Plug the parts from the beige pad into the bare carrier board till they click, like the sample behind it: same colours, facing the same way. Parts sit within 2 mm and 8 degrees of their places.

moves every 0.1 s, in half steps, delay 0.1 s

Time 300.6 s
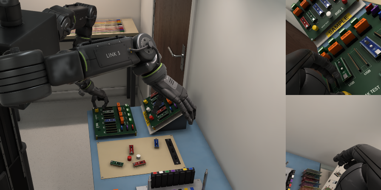C532 R522628431500600500597500476081t513490603i518589604m503590605r489590602l476588586e445576385 L452740599499600500403499476022t512478604i520444605m506443605r492466555l482467550e438625611

L500522502
hold
hold
L500522504500500496500t502500502
L500524504
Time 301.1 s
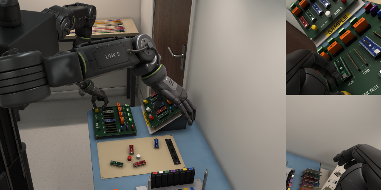C532 R522628431500600500597500476081t513490603i518589604m503590605r489590602l476588586e445576385 L452740599499600500403499476021t511477604i520444605m506443605r492466555l482467550e438625611

L502524506t503501502
L502526506
hold
Lt503501501
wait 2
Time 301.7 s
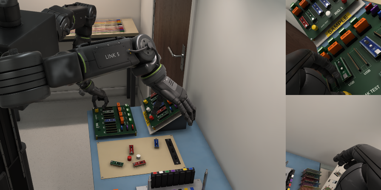C532 R522628431500600500597500476081t513490603i518589604m503590605r489590602l476588586e445576385 L452740599498600500403498476022t512478605i520444605m506443605r492466555l482467550e438624611

hold
hold
L502528506
Lt503500500
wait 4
L500516504t502500501i500499500m500499500
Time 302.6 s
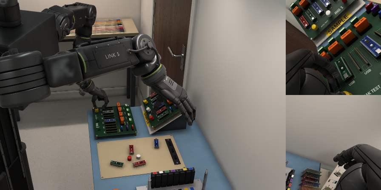C532 R522628431500600500597500476081t513490603i518589604m503590605r489590602l476588586e445576385 L452740600498600500403498476023t513479604i520444605m506443605r492466555l482467550e438624611

L500506504
L498498504
L496494502
L484494495t501499501
L474494491t500499501
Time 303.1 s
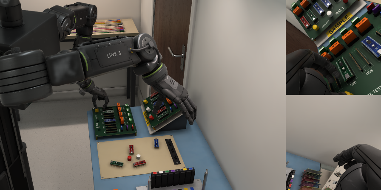C532 R522628432500600500597500476081t513490603i518589604m503590605r489590602l476588586e445576385 L452739600499600499403499476024t515480605i520443605m506442605r492466555l482467550e438624611

L473496488t499499500
L476502491t498500499
L484512493
L492520498
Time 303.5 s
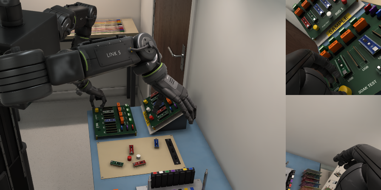C532 R522628432500600500597500476081t513490603i518589604m503590605r489590602l476588586e444576385 L449739599500600500403500476023t514479605i520443605m506442605r492466555l482467550e438624611

L496520498
L498516500
hold
hold
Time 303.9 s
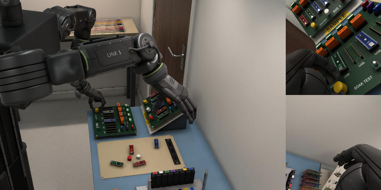C532 R522628432500600500597500476081t513490603i518589604m503590605r489590602l476588586e445576385 L448742599500600500403500476024t513479604i520443605m506442605r492466555l482467550e436628611

hold
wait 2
Lt500497500i500503500m500503500
L498500498t500495500i500505500m500505500
L496500498i500505500
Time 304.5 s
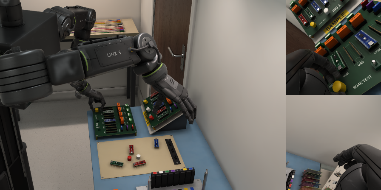C532 R522628432500600500597500476081t513490603i518589604m503590605r489590602l476588586e445576385 L448742599500600500403500476020t513477605i520445605m506444605r492466555l482467550e436628610

Lt500496500i500506500m500505500
Lt500501500i500506500m500505500
Li500506500m500505500
Lt500499500i499502500m500501500
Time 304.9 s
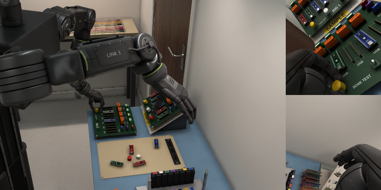C532 R522628432500600500597500476081t513490603i518589604m503590605r489590602l476588586e445576385 L448742599500600500403500476014t513476605i521450606m506449606r492466555l482467550e436628610

Lt500494499i499502499m499501499r500500499
Lr500500498l500500498
Lt500495499i499503499
Lm500502499r500500498
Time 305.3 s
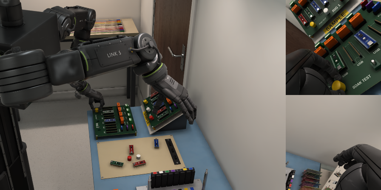C532 R522628432500600500597500476081t513490603i518589604m503590605r489590602l476588586e445576385 L448743599500600500403500476012t513475605i520450606m505449605r492466554l482467549e436628610

L498498500i499503499l500499499
L498496500r500499498
L498492500
L498490500
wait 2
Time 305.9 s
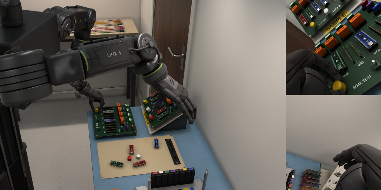C532 R522628432500600500597500476081t513490603i518589604m503590605r489590602l476588586e445576385 L448742599500600500403500476012t513475605i520450606m505450605r492466552l482466547e437627611

hold
hold
L505478490t500498499i500502499m501500500
L513462477500502500500t501500500i500499500m500499500
L533456450500508500500t500501500
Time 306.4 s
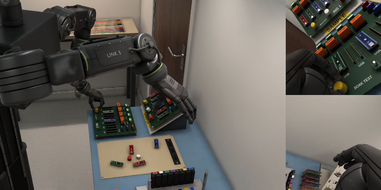C532 R522628432500600500597500476081t513490603i518589604m503590605r489590602l476588586e445576385 L449740598500600500403500476011t513474604i520451605m505450605r492466552l482466547e437625611

L550466421500516500500t500505500i500492500m500495500r500500501l500500501
L566478399500522500500t500510500i500488500m500490500r500500502
L576488388500524500500t500510500i500488500m500488501r500501502
L579494382500524500500t500507500r500500502l500500501
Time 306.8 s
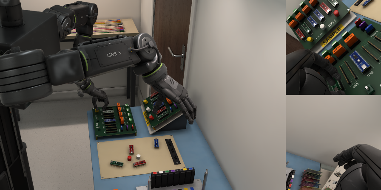C532 R522628432500600500597500476081t513490603i518589604m503590605r489590602l476588586e445576385 L457735586500600500401500484025t513480604i520442605m505443605r492466553l482466548e439623611

L581498380500526498500m500495500
L581498378498526498500r499500502e519548483
L581498378498526500500l500501501
L583496378500526500500
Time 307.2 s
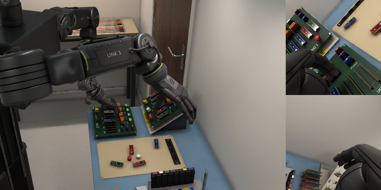C532 R522628432500600500597500476081t513490603i518589604m503590605r489590602l476588586e445576385 L470735567500600500400500497036t513485604i520437606m505436605r492466555l482466549e442631609

L581496378500526500500
L581496378500526500500
L581498380498526498500
L581502380498526498500
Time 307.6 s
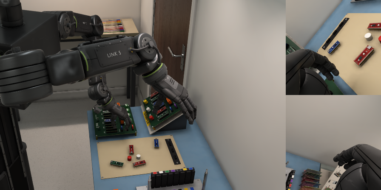C532 R522628432500600500597500476081t513490603i518589604m503590605r489590602l476588586e444576385 L484735548500600501401500512036t513485604i520437606m505436605r491466556l482467550e447641603

L579506382500526498500
L574514390500526500500e554558437
L563524403500526500500e552550437
L546534430500522500500e541540446
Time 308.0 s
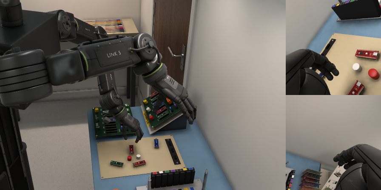C532 R522628432500600500597500476081t513490603i518589604m503590605r489590602l476588586e444576385 L496737530500600500403500526036t513485604i520437606m505436605r491466556l482467550e454651593

L528538455500518500500
L513530477500512500500
hold
hold
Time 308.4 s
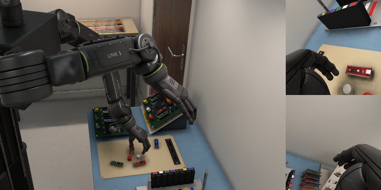C532 R522628432500600500597500476081t513490603i518589604m503590605r489590602l476588586e444576385 L502742522500600501406499535036t513485604i520437606m505436605r491466556l482467550e458655588

hold
hold
L496514500t500497500i500504500m500502500
L496530500t500495500i500506500m500505500
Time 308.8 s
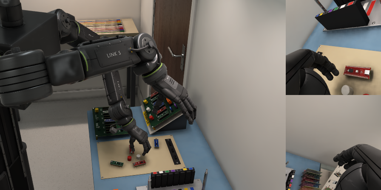C532 R522628432500600500597500476081t513490603i518589604m503590605r489590602l476588586e444576385 L502743522500600501407500536035t513485604i520437606m505436605r491466556l482467550e458655588

L496538500t500495500
L498534500t500495500i500506500m500505500
L498524500498500498500t500496500i500506500m500505500
L498516502t500496500i500506500m500505500
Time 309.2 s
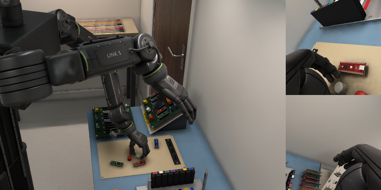C532 R522628432500600500597500476081t513490603i518589604m503590605r489590602l476588586e444576385 L501749522500600500407500536023t513479604i520445606m505443605r491466556l482467550e457658585

L498508500t500496500i500506500m500505500
Lt500496500i500506500m500505500
Lt500496500i500506500m500505500
Lt500498500m500505500
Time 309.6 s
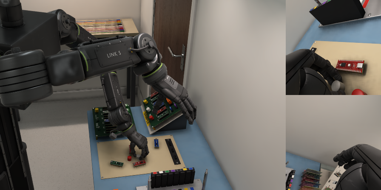C532 R522628432500600500597500476081t513490603i518589604m503590605r489590602l476588586e444576385 L501750522500600500407500536013t513476605i520451606m505449605r491466556l482467550e456659585

Lt500501500i500501499m500505500
Lt500496499i499504499m500501500
L498488500t501491498i499505499m500501499r500500498l501500499
L498468500t501491498i499504499m500500499l501500498
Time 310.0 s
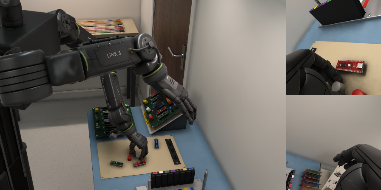C532 R522628432500600500597500476081t513490603i518589604m503590605r489590602l476588586e444576385 L501750522500600500407500536012t512476605i520452606m505450606r491466555l482467550e456659585

L489444509m500502499r500500497
L477422527t501494499l500500498
L455420552i499505499m500503499r500500498
L432434576r500499498e470420574
